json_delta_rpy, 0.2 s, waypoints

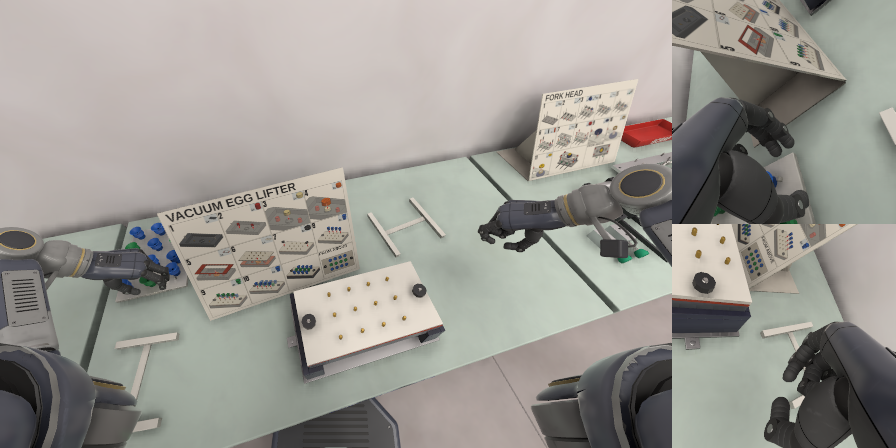R 420 -362 193, 1 0 -100, 42 91 1, 7, tips 17 30 107, 18 63 108, 7 43 74, -10 40 66, -21 39 59. L 368 460 85, 0 0 -100, -35 94 0, 43, tips 15 -18 124, 24 -76 125, 6 -76 125, -10 -40 66, -21 -39 60. Base. Head 0 52. Camera 107 0 674, 61 0 -79, 0 -100 0

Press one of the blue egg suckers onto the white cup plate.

{"right": {"position": {"x": 1.1, "y": 0.4, "z": -0.3}, "rotation": {"roll": 0.0, "pitch": 0.2, "yaw": -0.7}, "thumb": {"thumb_x": 0.0, "thumb_y": -0.1, "thumb_z": 0.0}, "index": {"index_x": 0.0, "index_y": 0.2, "index_z": -0.3}, "middle": {"middle_x": 0.0, "middle_y": 0.1, "middle_z": -0.5}, "ring": {"ring_x": 0.0, "ring_y": 0.0, "ring_z": -0.2}, "little": {"little_x": 0.0, "little_y": 0.3, "little_z": 0.2}}, "left": {"position": {"x": 60.0, "y": -2.0, "z": 7.0}, "rotation": {"roll": -0.3, "pitch": 0.2, "yaw": 0.7}, "grip": 0.45, "thumb": {"thumb_x": 0.1, "thumb_y": 0.1, "thumb_z": 0.0}, "index": {"index_x": 0.0, "index_y": 0.4, "index_z": 0.0}, "middle": {"middle_x": 0.0, "middle_y": 0.8, "middle_z": 0.0}, "ring": {"ring_x": -0.1, "ring_y": 0.2, "ring_z": -0.3}, "little": {"little_x": 0.2, "little_y": 0.0, "little_z": -0.3}}, "base": {"forward": -0.2, "left": 0.0, "turn_left": 0.0}, "head": {"pan": 0.0, "tilt": -0.1}}
